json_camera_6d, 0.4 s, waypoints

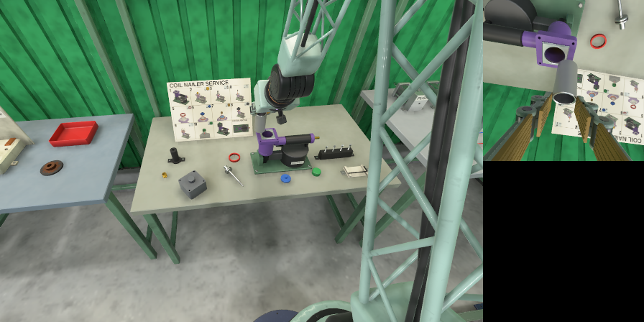R 80 -200 880, -12 -1 99, -99 11 -12, 45. Camera 815, 0 -68 -73
{"arm": {"position": [0.080, -0.200, 0.880], "rotation": [0.107, 0.994, 0.027, -0.987, 0.109, -0.120], "gripper": 0.045}}

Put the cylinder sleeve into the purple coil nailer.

{"arm": {"position": [0.112, -0.187, 0.882], "rotation": [0.084, 0.996, 0.022, -0.993, 0.086, -0.084], "gripper": 0.036}}
